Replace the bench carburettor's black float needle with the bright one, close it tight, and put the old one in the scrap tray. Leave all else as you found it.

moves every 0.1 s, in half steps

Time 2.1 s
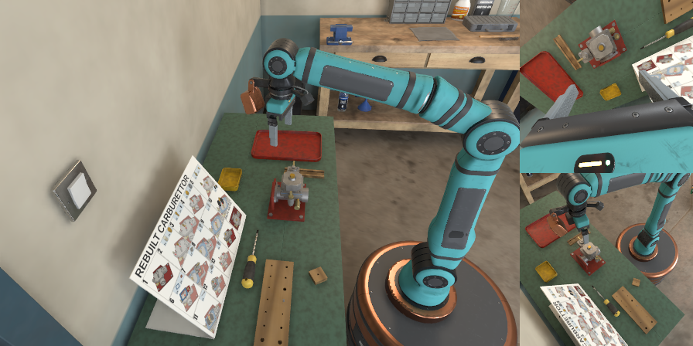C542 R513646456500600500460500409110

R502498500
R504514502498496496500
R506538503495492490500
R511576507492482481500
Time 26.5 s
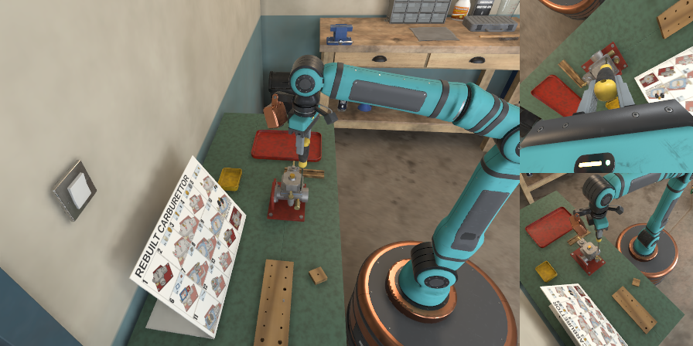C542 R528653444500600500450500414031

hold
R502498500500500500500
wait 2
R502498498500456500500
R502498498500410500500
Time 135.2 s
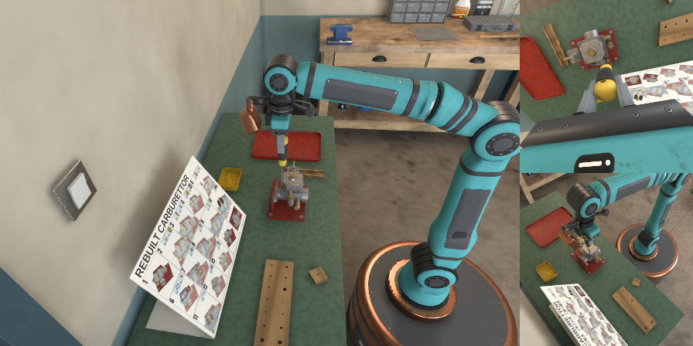C542 R512652446500600500485500401031

hold
hold
hold
R504498500
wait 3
R502502500
R502506500
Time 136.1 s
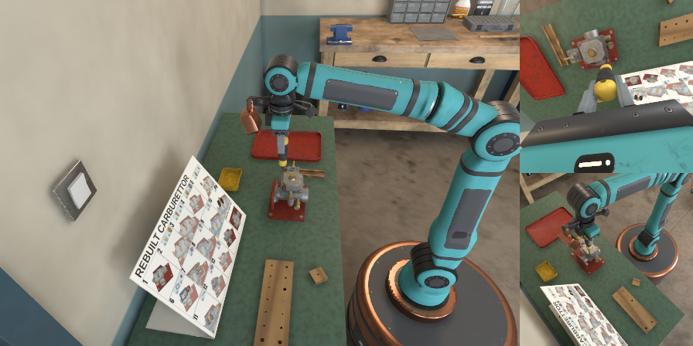C542 R513653446500600500485500401031

R502506500
hold
hold
hold
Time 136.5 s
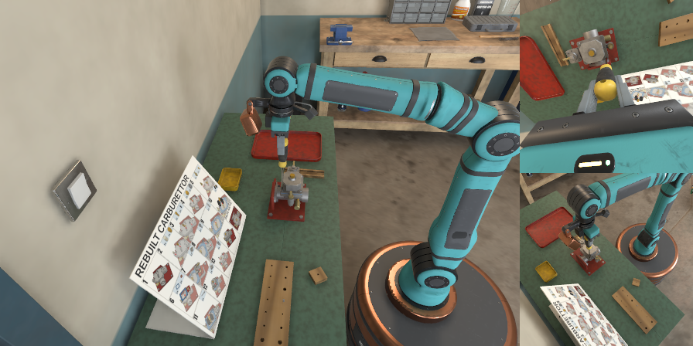C542 R513654446500600500485500401031

R502498500500456500500
R502498498500410500500
R502498498498374500500
R504498498498366500500
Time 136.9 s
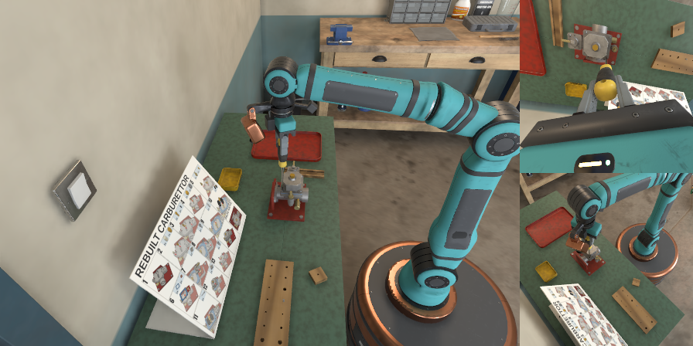C542 R513654445500600501536500407031

R504498498498366500500
R504498498498364500500
R504498498500364500500
R504498500498364500500
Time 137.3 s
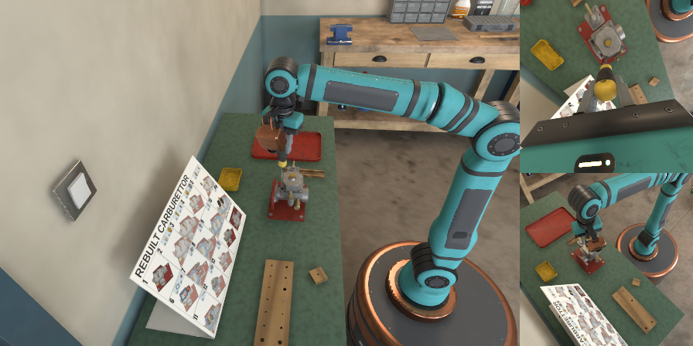C542 R513654445500600500593500462031

R504498500498366500500
R504498500498366500500
R504498500500366500500
R506498499500364500500
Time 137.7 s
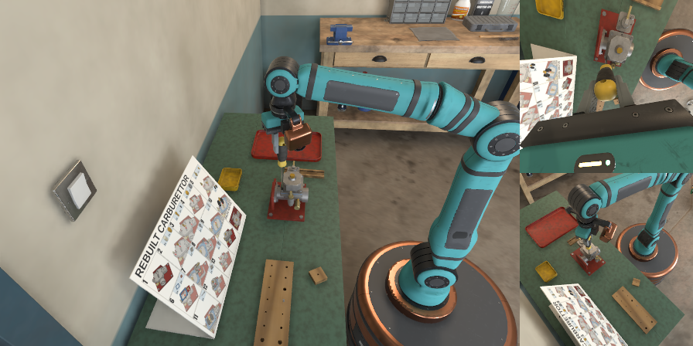C542 R513654445500600500591500541031

R504498500500368500500
R504494500500402500500
R502490500
R502488500500514500500
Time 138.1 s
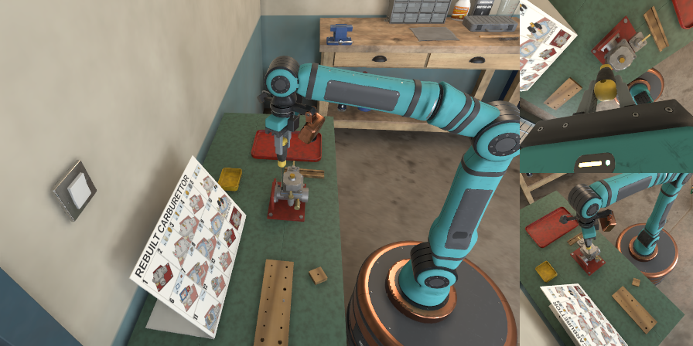C542 R513653445500600500558500581031

R502490500500566500500
R502494498500604500500
R500496498500622500500
R500496498500630502500
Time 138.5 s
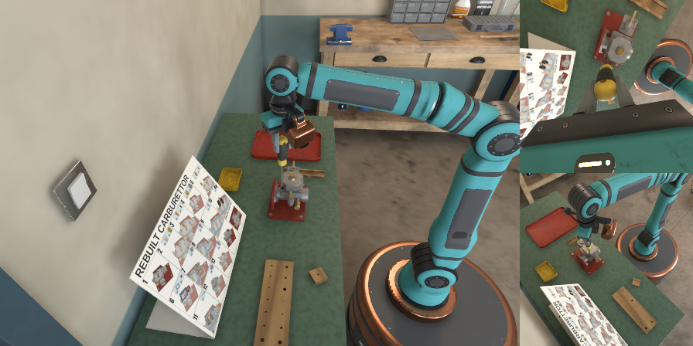C542 R513652445501600500594499535031

R500498500500634502500
R500498500500634502500
R500498502500634500500
R500496502500634500500
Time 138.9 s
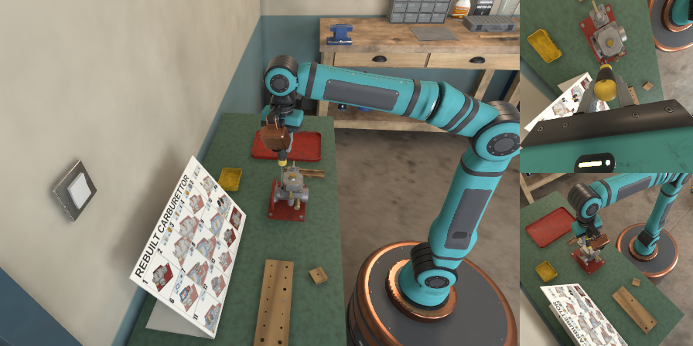C542 R513653445500600500590500456031

R500496502500634502500
R502496502500632502500
R502498502500632502500
R502498502500632500500
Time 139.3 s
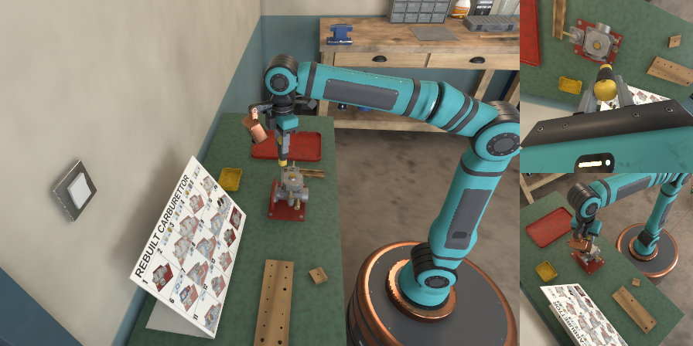C542 R513653445500600500530500405031

R502498502500634500500
R502496502500634500500
R504496502500622500500
R504496502500600500500
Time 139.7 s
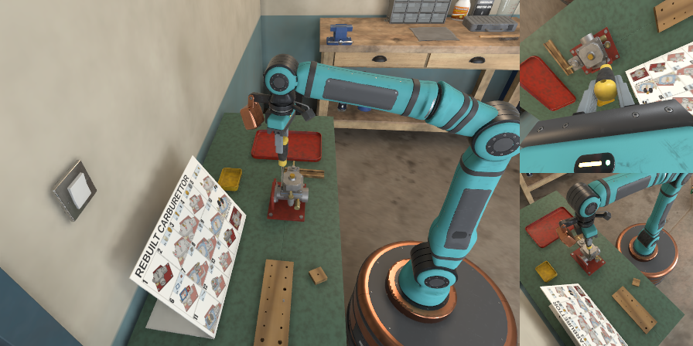C542 R513652446500600500462500407031

R504500502502568500500
R502504502
R502506500
R502504500500502500500
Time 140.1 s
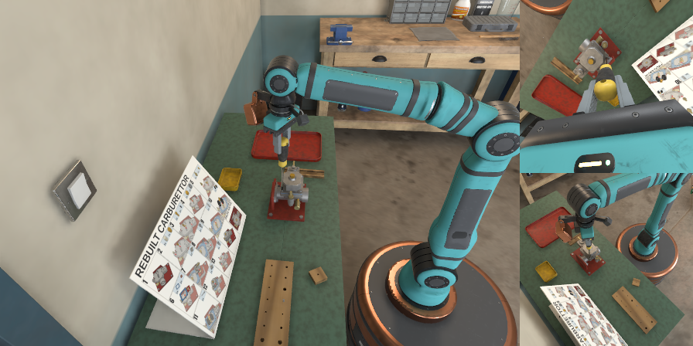C542 R513654446500600500436500423031

hold
hold
R502498500500492500500
R502498498500456500500
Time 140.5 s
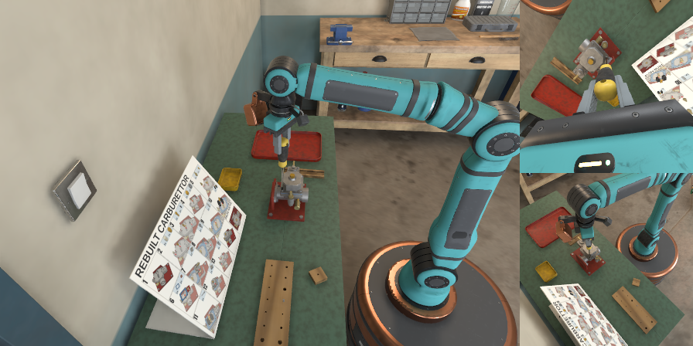C542 R513654446500600500438500422031

R502498498500412500500
R502498498498380500500
R502498498498368500500
R502498498498366500500
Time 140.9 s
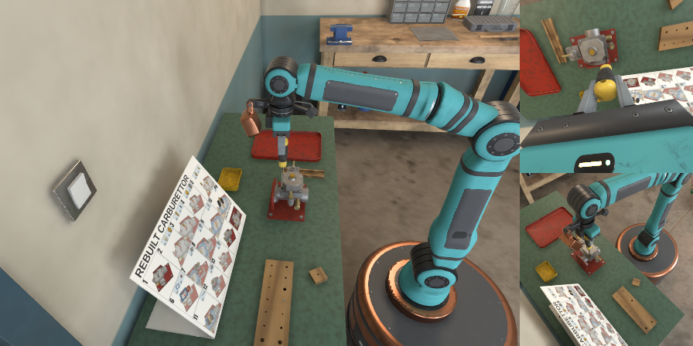C542 R513654446500600500502500400031

R502498498500366500500
R504498498498366500500
R504498498498366500500
R504498498498366500500
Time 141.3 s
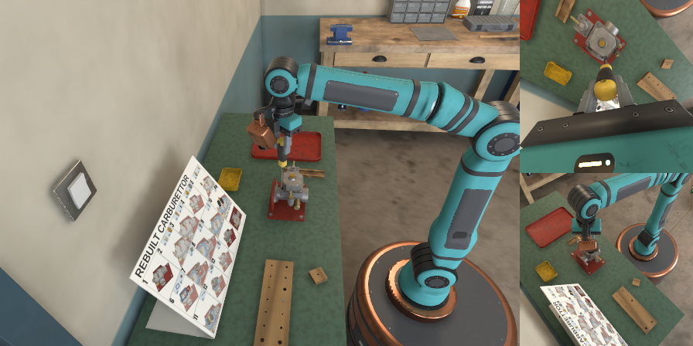C542 R513654445500600500574500433031

R504498498500366500500
R504498498500366500500
R504498500500366500500
R504498500498366500500
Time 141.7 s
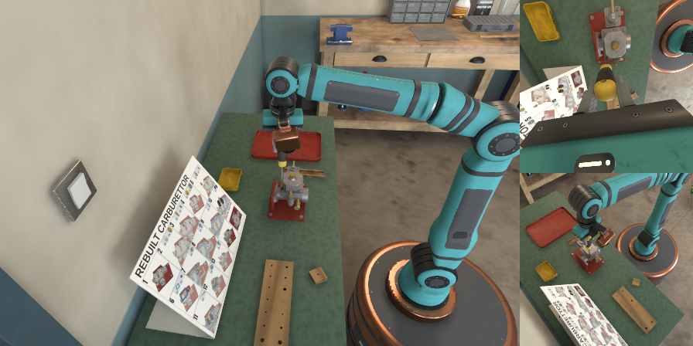C542 R513654445500600500600500508031

R504498502498366500500
R504498502500366500500
R504498500500366500500
R504496500500380500500
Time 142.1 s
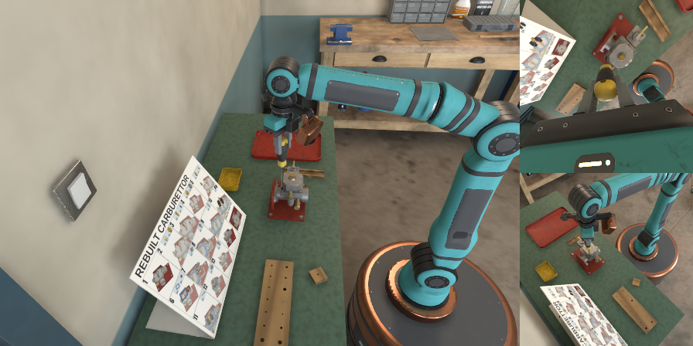C542 R514654445500600500563500577031

R504492500500420500500
R502488500500474500500
R502488500500536500500
R502492498500582500500
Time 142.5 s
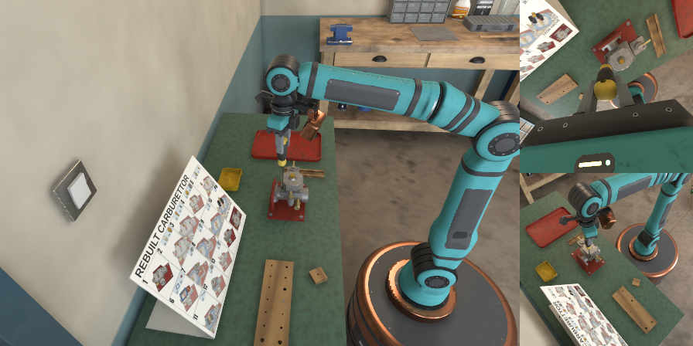C542 R514652445500600500554500584031

R500496498500614500500
R502496498500628502500
R500498500500632502500
R500498500500632502500
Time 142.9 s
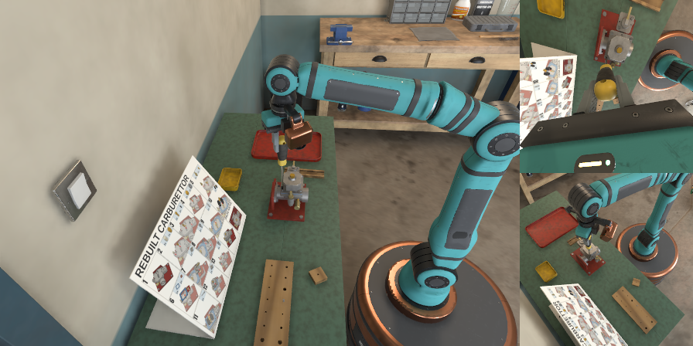C542 R513652445500600500597500524031

R500498500498632500500
R500496500498634500500
R500496502500634500500
R500496502500634500500
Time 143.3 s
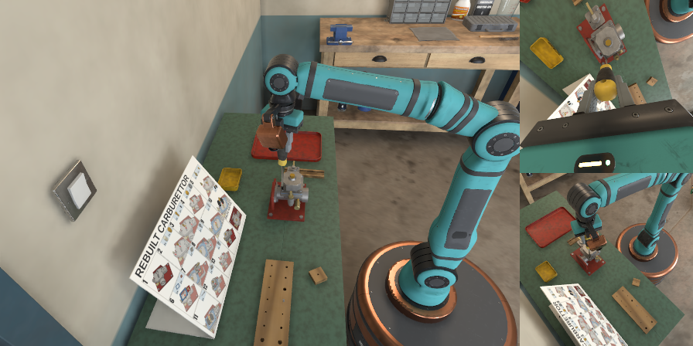C542 R513652445500600500584500446031

R500498502500632502500
R502498502500634502500
R502498502502634500500
R502496502500634500500
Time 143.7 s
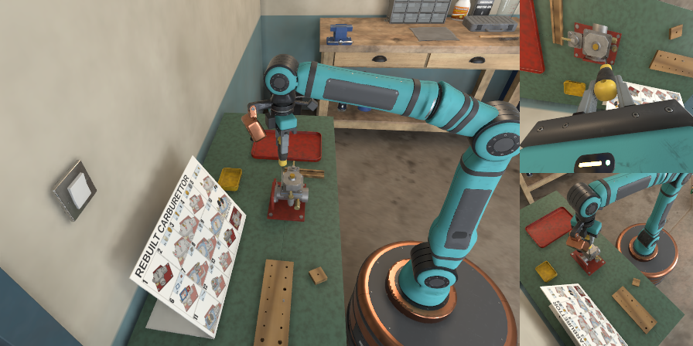C542 R513652445500600500519500402031

R502498502500630500500
R504496502500612500500
R504498502502588500500
R502502502502554500500
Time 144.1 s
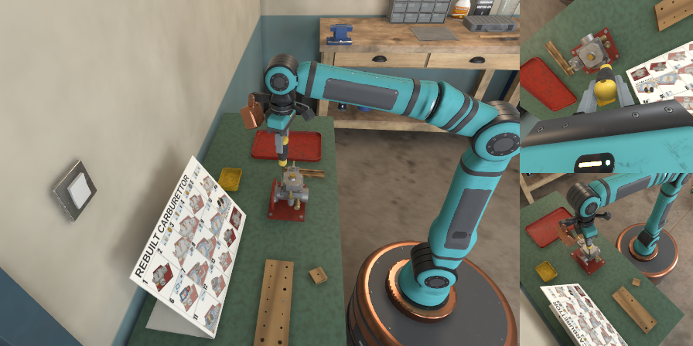C542 R513652446500600500456500410031

R502506500
hold
hold
R502498500
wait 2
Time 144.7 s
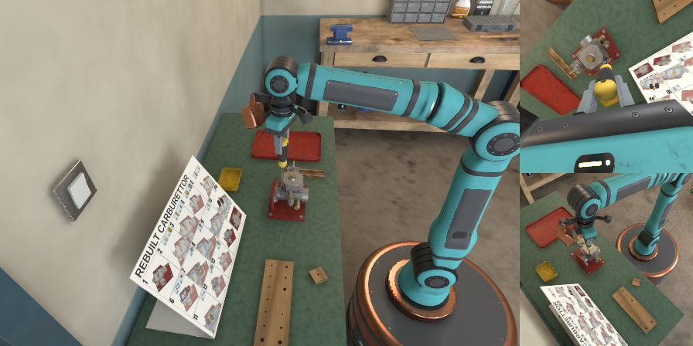C542 R513653446500600500451500413031

R502498500498456500500
R502498498498410500500
R502498498500374500500
R502498498500368500500
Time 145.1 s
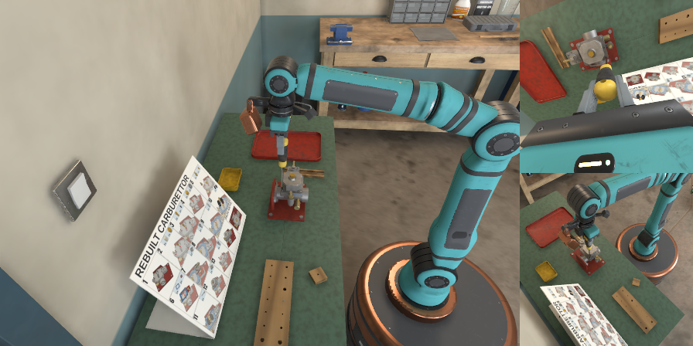C542 R513654446500600500480500402031

R504498498500366500500
R504498498498366500500
R504498498498364500500
R504498498500364500500
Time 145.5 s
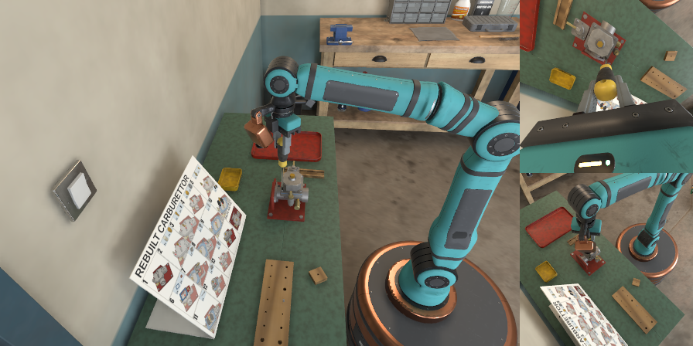C542 R513654445500600500565500424031

R504498500500364500500
R504498500500366500500
R504498500498366500500
R504498500500366500500
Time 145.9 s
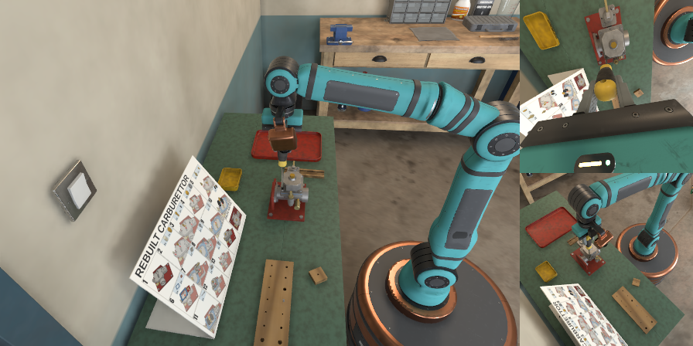C542 R513654445500600500600500496031

R504498500500364500500
R504498500500364500500
R504498502498366500500
R504496502498394500500
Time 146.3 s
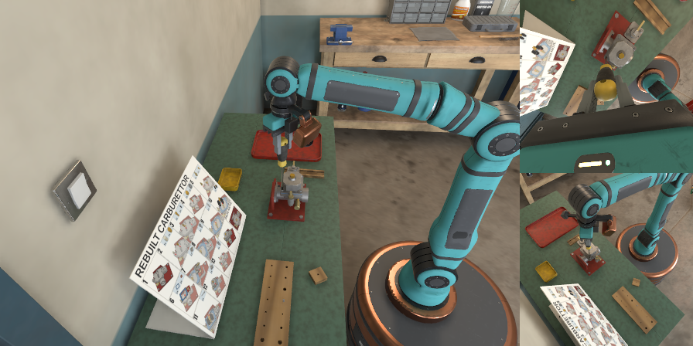C542 R513653445500600500571500570031

R504490500498438500500
R502488498500500500500
R502488498500556500500
R500494498500598500500
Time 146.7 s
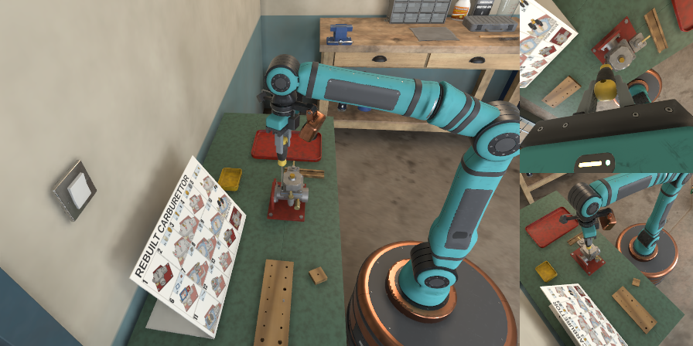C542 R514652445500600500560500580031

R500496500500622500500
R500498498500630502500
R500498500500632502500
R500498500500632502500
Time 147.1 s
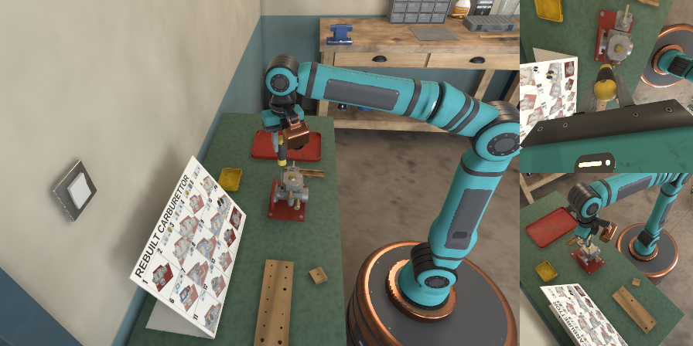C542 R513652445500600500599500517031

R500496502500634500500
R500496502500634500500
R500496500500634500500
R502498500500632502500
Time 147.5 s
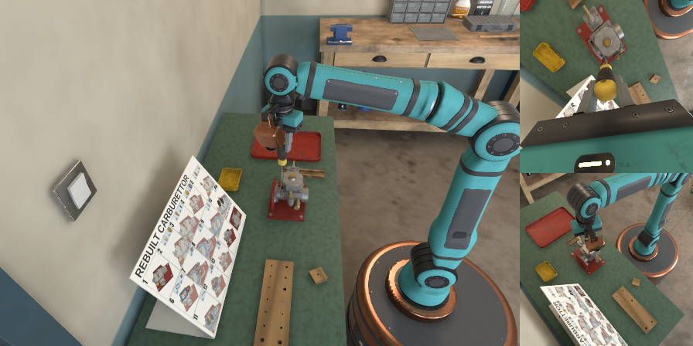C542 R513652445500600500586500449031

R502498502500632502500
R502498502500634502500
R502496504500634500500
R502496502500634500500
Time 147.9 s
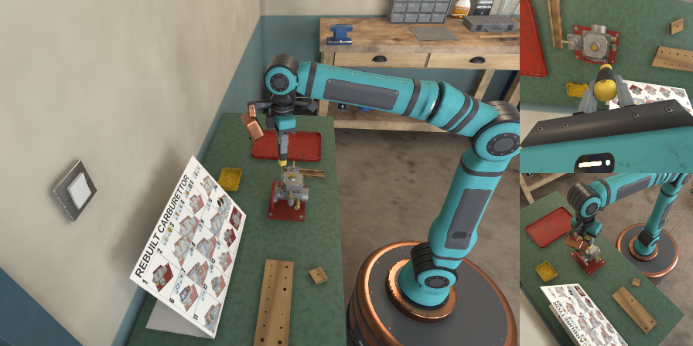C542 R513652445500600500523500403031

R502496502500624500500
R502498502500604500500
R504500502500574500500
R504504502500542500500
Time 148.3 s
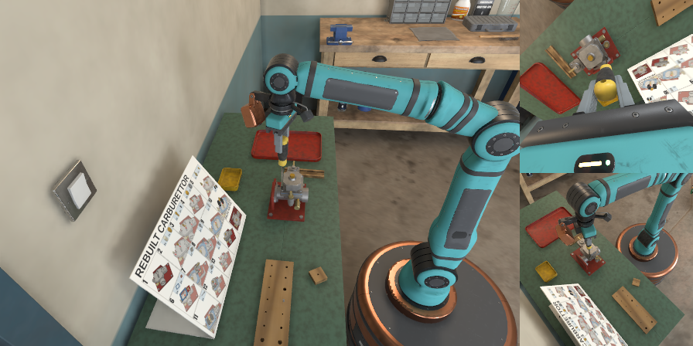C542 R513652446500600500449500414031

R504506500
hold
hold
hold
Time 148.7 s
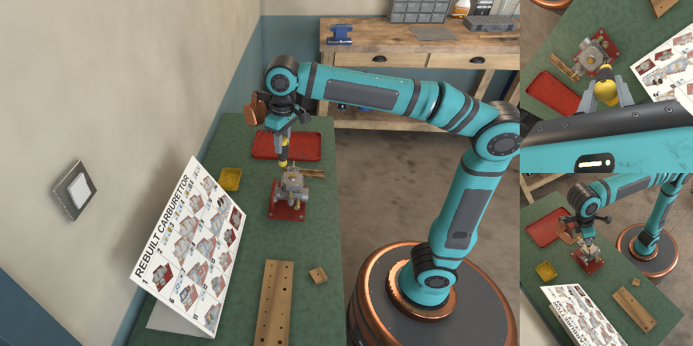C542 R513653446500600500443500418031

R500496500
R500492500
R502496500
R504500500
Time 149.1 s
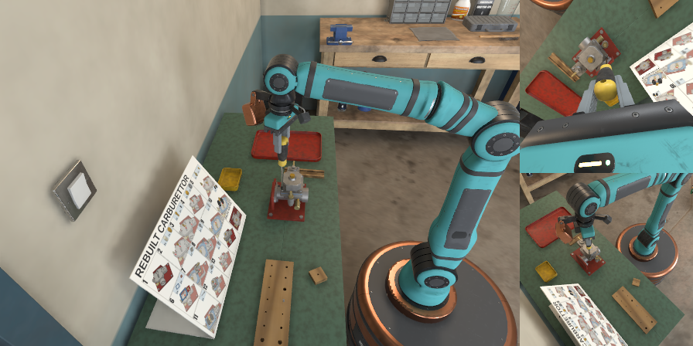C542 R513653446500600500443500418031

R504504500
hold
hold
hold
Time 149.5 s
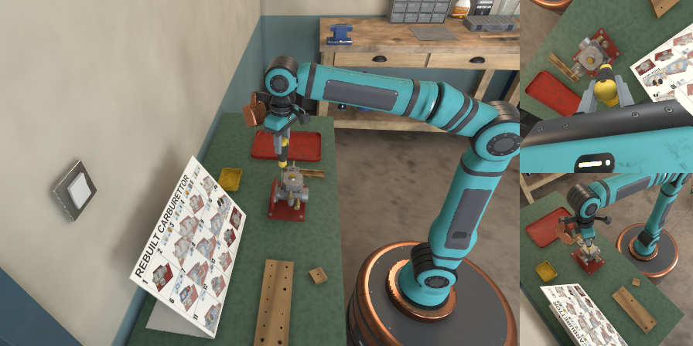C542 R513653446500600500443500418031

R502498500500456500500
R502498498500410500500
R502498498500374500500
R502498498500366500500
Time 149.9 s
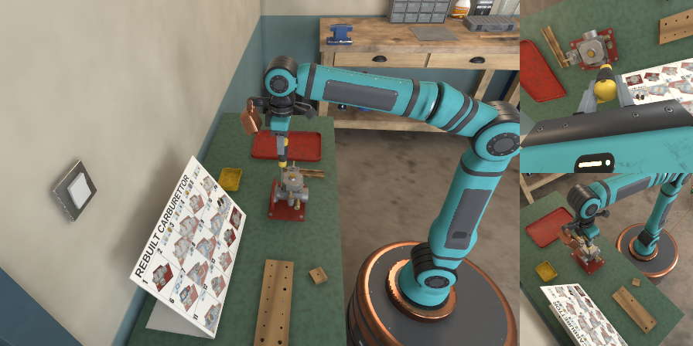C542 R513653445500600500491500400031

R502498498500366500500
R502498498500366500500
R504498498500366500500
R504498500500364500500
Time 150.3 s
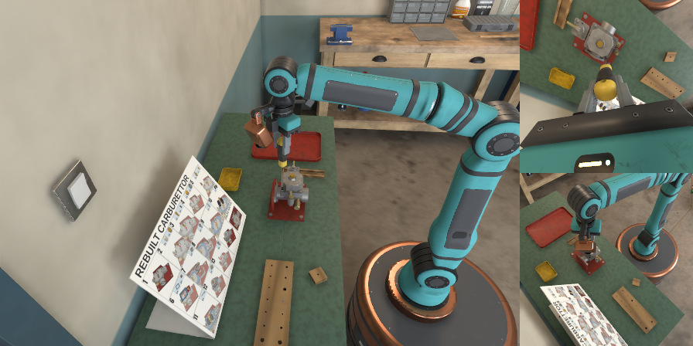C542 R513653445500600500566500425031

R504498500500364500500
R504498500500364500500
R504498500500366500500
R504498500500366502500
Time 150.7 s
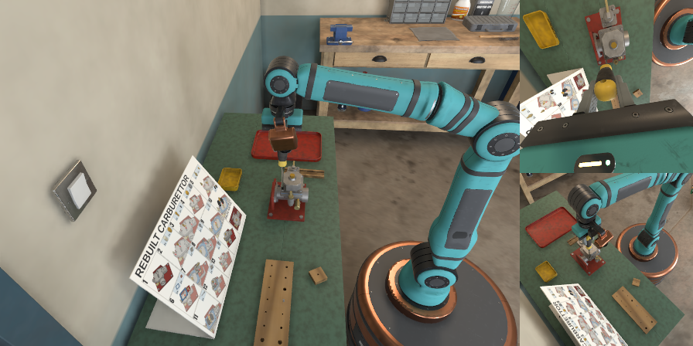C542 R513653445500600500600500497031

R504498500498366500500
R504498502498364500500
R504498502498364500500
R504496500500392502500
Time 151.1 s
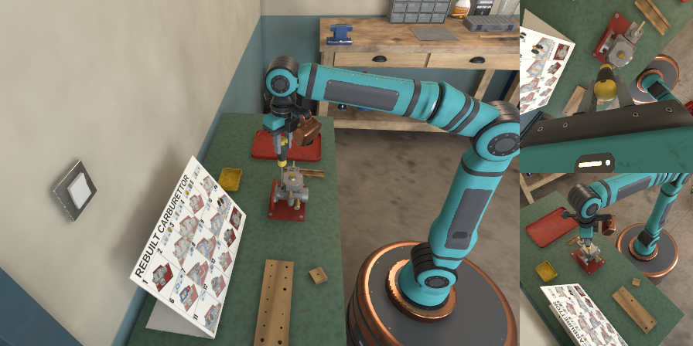C542 R514653445500600500570500571031

R504490500500438502500
R502488498500502500500
R502490498500558500500
R500494498500598500500
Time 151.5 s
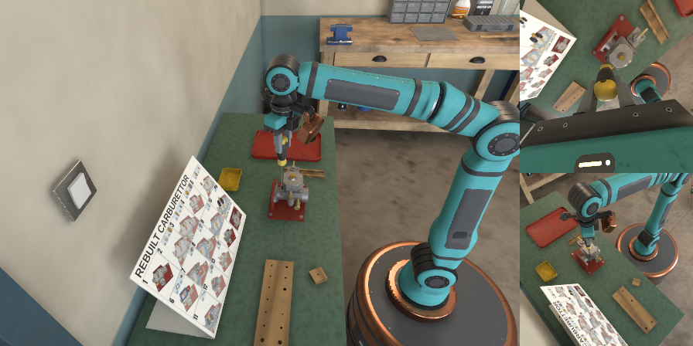C542 R513652445500600500573500569031

R500496498500620500500
R500496500500630502500
R500498500500632502500
R500498500500632502500
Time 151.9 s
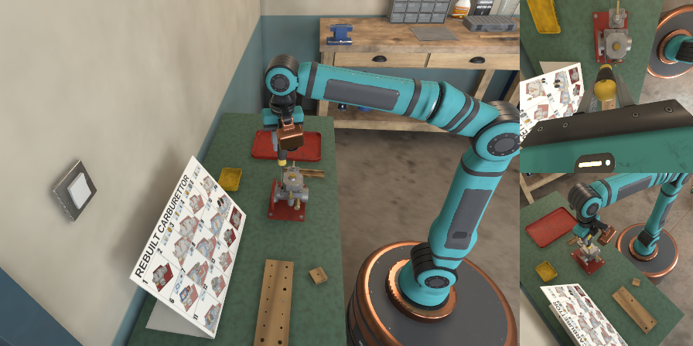C542 R513652445500600500600500498031

R500496500498632500500
R500496502498634500500
R500496502500634500500
R502498502500634500500
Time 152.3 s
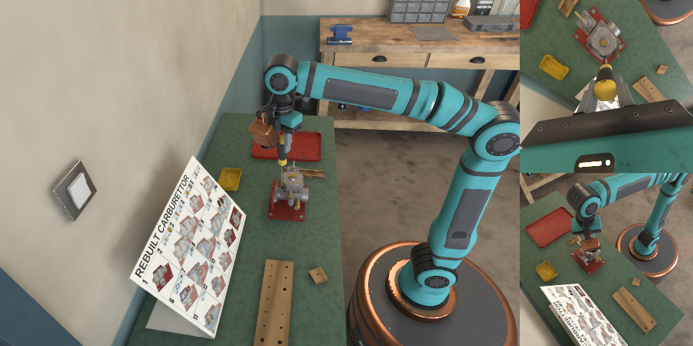C542 R513652445500600500568500427031

R502498502500634500500
R502498502500634502500
R502496504502634500500
R502496502502632500500
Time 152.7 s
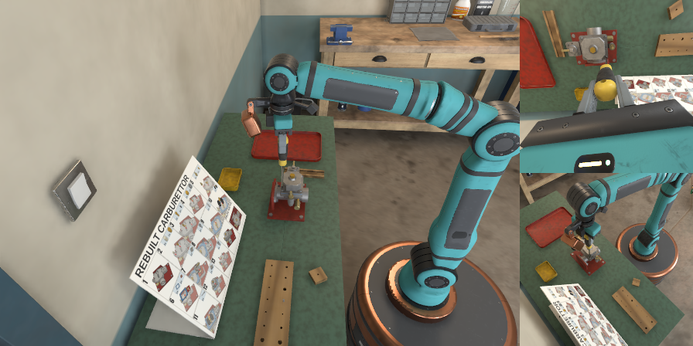C542 R513652446500600500494500400031

R502498502500624500500
R502498502500604500500
R504500502500576500500
R504502502502542500500
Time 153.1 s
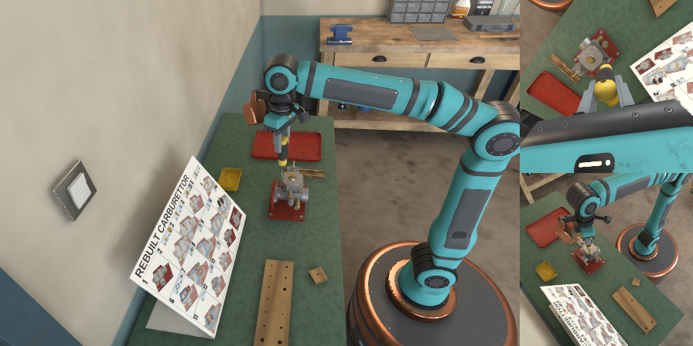C542 R513652446500600500439500421031

R504506500
hold
hold
hold
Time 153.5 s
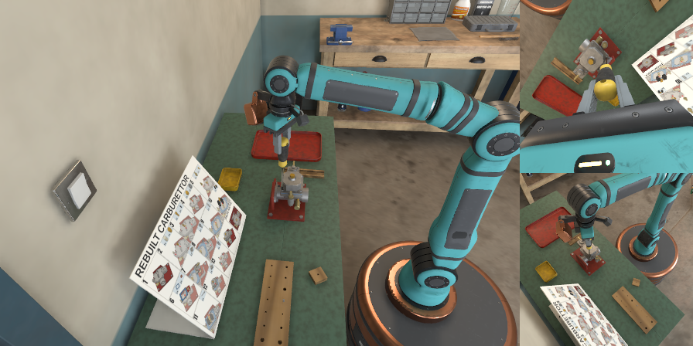C542 R513653446500600501436500423031

R502498500498456500500
R500498498498410500500
R500498498498374500500
R502498496500368500500
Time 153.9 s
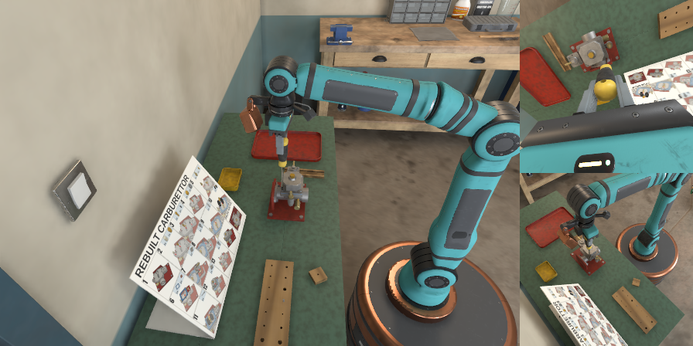C542 R512653446500600500482500402031

R502498498498366500500
R504498498498366500500
R504498498498366500500
R504498498498366500500
